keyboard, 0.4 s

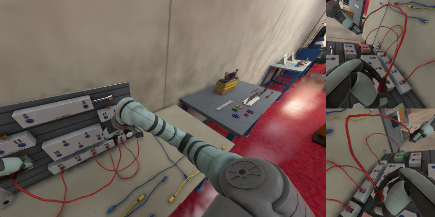R -193 388 331, -8 85 52, -89 17 -43, 3, tips 14 27 90, 17 47 92, 6 38 53. L -424 365 155, -48 86 21, -64 -17 -75, 3, tips 16 -27 91, 15 -48 92, 6 -37 54. Base. Head -38 31. Camera 637, 3 57 82, 100 -5 0

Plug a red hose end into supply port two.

R> a1 f7 w2 x3 thumb 1 6 -3 index 0 -5 -3 middle 0 0 1 L> d4 f10 w6 e1 x3 thumb 0 -6 -3 index 1 6 -3
